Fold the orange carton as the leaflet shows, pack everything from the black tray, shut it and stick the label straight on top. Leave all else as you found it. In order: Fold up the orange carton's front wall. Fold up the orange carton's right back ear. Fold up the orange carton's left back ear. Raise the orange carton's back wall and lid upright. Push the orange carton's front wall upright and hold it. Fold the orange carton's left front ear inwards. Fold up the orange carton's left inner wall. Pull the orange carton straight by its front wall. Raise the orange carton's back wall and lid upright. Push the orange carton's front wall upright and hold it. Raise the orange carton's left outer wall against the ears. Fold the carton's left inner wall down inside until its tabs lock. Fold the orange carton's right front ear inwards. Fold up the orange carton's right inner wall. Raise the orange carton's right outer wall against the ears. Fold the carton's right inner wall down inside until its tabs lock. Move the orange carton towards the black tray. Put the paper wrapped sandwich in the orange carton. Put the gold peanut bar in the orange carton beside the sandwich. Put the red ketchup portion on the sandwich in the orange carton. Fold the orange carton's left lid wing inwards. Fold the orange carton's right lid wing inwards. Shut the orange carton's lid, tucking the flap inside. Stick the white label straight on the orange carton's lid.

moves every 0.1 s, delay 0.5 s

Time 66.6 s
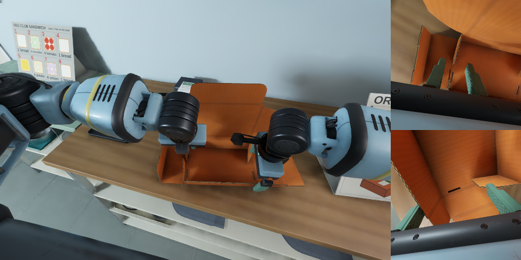C546 R547614317501598520509480598110e615550272 L495600331502590543600498498038e417549313

L501519510
L501510506
L501504503
hold
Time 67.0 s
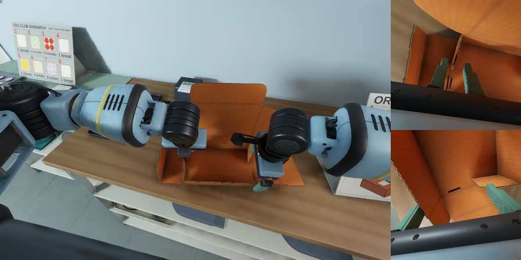C546 R547614317501598520509480598110e615550272 L496608335502591542600499498030e418553313

L500501502500500500470
hold
hold
hold
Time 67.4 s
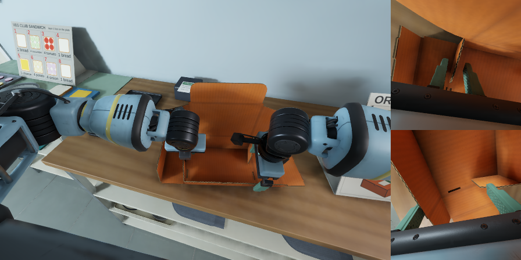C546 R547614317501598520509480598110e615549272 L496615338502591542600499498030e419556313

L501502502
L501505501500499501500
L501508501
L501513501
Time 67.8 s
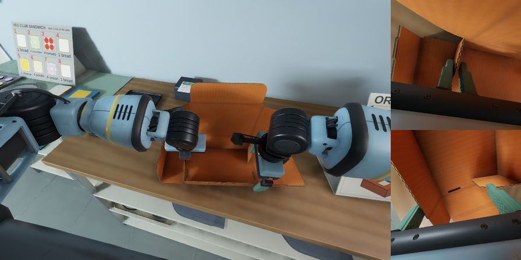C546 R547614317501598520509480598110e615549272 L496615338502591542600499498007e418556313

R502513497 L501516501
R502509498 L501517501
R502506497
R505506497
R508505497
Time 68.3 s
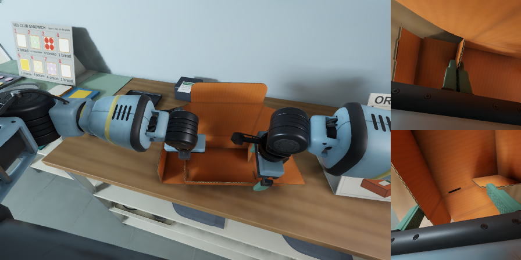C546 R547614317501598520509480598110e615550272 L496616338503590542600498497002e418557313

R508496498
R507488500496501500500
R502488505498496500500
R500496508498493500500
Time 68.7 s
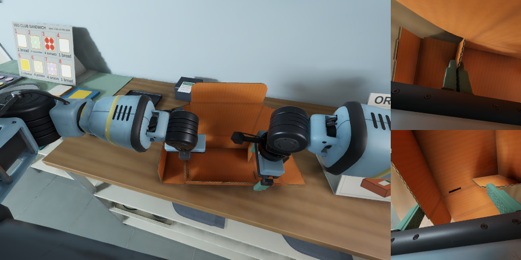C546 R547614317501598519509481598110e615549272 L496616338503590543600498497002e418557313

R499501510499495500500
R500502511
R501502508
hold
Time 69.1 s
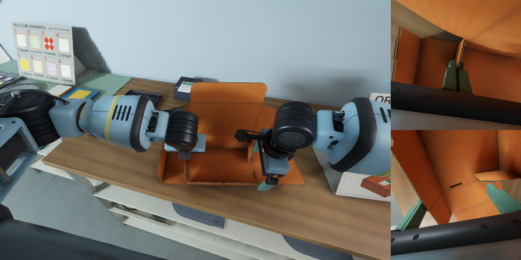C546 R549611316501599515509485598110e616548271 L496615338503590543600498497002e418557313

R501502502
hold
hold
hold
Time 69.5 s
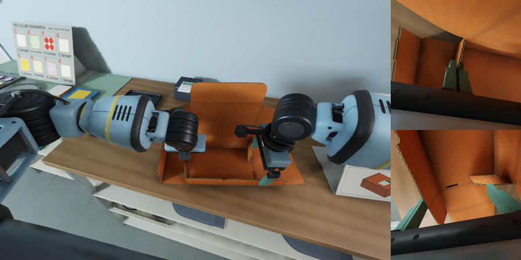C546 R549610319500599514501486599110e615548272 L496615338503590543600498497002e418557313

R501502502
R501503502
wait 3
R501502505500499500500
R502502508
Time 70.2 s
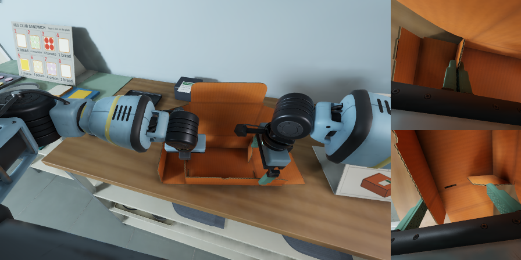C546 R549610320500599514502486599110e615548272 L496615338503590543600498497002e418557313

R503501508500499500500e499496501
R503501508
R502501506500499500500
R501503503
R501508502
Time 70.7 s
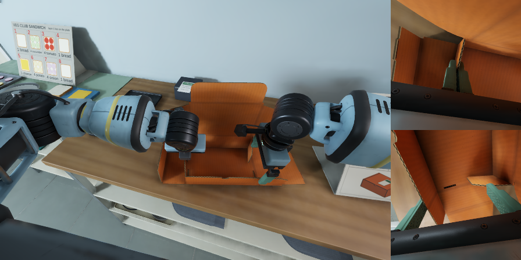C546 R549610321500599514501486599110e615548272 L496615338503590543600498498002e418557313

R501515502 L500516500499500501532
R500519502 L500510501
R501524501 L501497503
R501524499 L501484503
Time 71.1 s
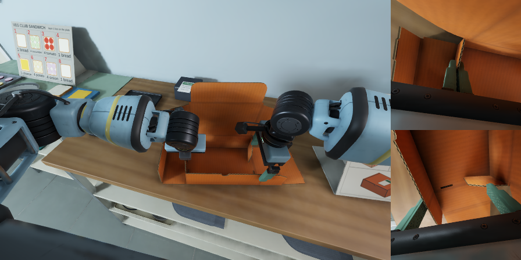C546 R550610322500599514500486599110e614547272 L496615338503590543600498498002e418557313

R502523498 L500484501
L500479498496500499500e497485501
L500473494491500497540
L496472490484501495540
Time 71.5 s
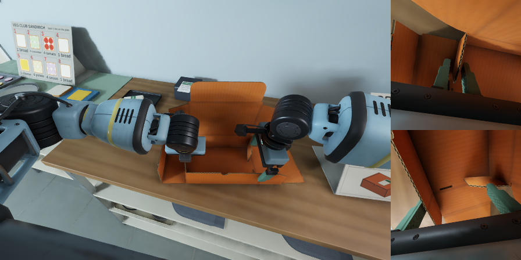C546 R550612323499598519500481598110e615548272 L496617338502591542600498498029e418558313

L490477487478501493540
L482487487475501491540
L476498489476501492540
L483502495485501495529
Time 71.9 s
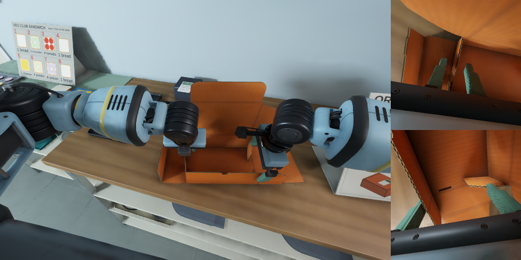C546 R550612323499598522500478598110e616549271 L496608336504592539600497498034e418553313

hold
hold
hold
hold
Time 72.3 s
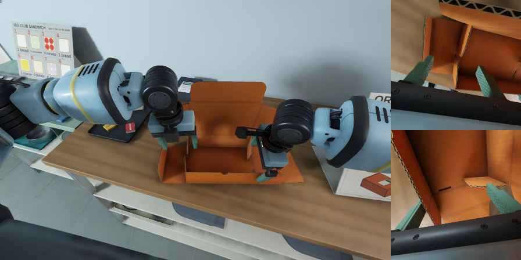C546 R550612323499598522500478598110e616549271 L490599330515598508599485499089e408550311

hold
hold
hold
hold
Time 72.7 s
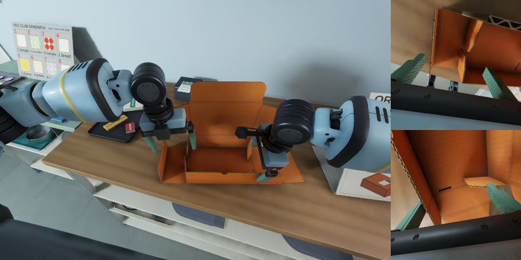C546 R550612323499597522500478597110e616549271 L487599328518598500598482499110e403552308

L500503505
R501522497 L500506506500499500500
L501516505
L502526503
L505529502499500502500
L506527502500500504500e512507504
L504529503500500505500
L501530503500500506500
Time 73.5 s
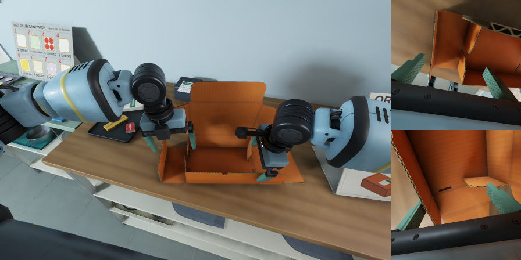C546 R550612323499597522500478597110e616549271 L487600329518598501598482500110e403552308

L498526502500500506500
L498520502500500505500
L499514503
L500510502500500501500
